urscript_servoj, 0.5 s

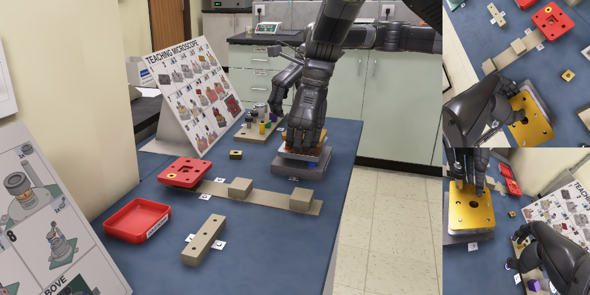R joints 89 50 -82 107 81 -58 10, 501 -136 94, 1 0 -100, 67 74 1, 40, tips 15 19 124, 24 74 125, 6 74 125, -10 40 66, -22 39 59. L joints 135 13 -133 110 114 -55 168, 436 41 94, 14 -53 -84, -5 -85 52, 36, tips 15 -21 124, 21 -72 125, 4 -73 125, -13 -73 122, -27 -75 109. Torso joints 255. Base. Camera 265 906 439, 36 -85 -40, -92 -38 -2
servoj([1.5472, 0.8775, -1.4226, 1.8675, 1.4211, -1.0159, 0.1758]) # right
rq_move(149) # right
set_thumb([0.015, 0.019, 0.124]) # right
set_index([0.024, 0.074, 0.125]) # right
set_middle([0.006, 0.074, 0.125]) # right
set_ring([-0.010, 0.040, 0.066]) # right
set_little([-0.022, 0.039, 0.059]) # right
servoj([2.3618, 0.2220, -2.3239, 1.9208, 1.9850, -0.9651, 2.9395]) # left
rq_move(158) # left
set_thumb([0.015, -0.021, 0.124]) # left
set_index([0.021, -0.072, 0.125]) # left
set_middle([0.004, -0.073, 0.125]) # left
set_ring([-0.013, -0.073, 0.122]) # left
set_little([-0.027, -0.075, 0.109]) # left
set_torso([0.255])
set_base([0.000, 0.000, 0.0000])

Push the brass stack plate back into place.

servoj([1.5441, 0.9471, -1.4138, 2.1695, 1.3211, -1.0648, 0.4062]) # right
rq_move(148) # right
set_index([0.025, 0.073, 0.125]) # right
set_little([-0.021, 0.039, 0.059]) # right
servoj([2.3646, 0.2222, -2.3214, 1.9189, 1.9887, -0.9699, 2.9368]) # left
rq_move(164) # left
set_index([0.020, -0.069, 0.125]) # left
set_ring([-0.012, -0.071, 0.121]) # left
set_base([0.000, 0.000, -0.0003])
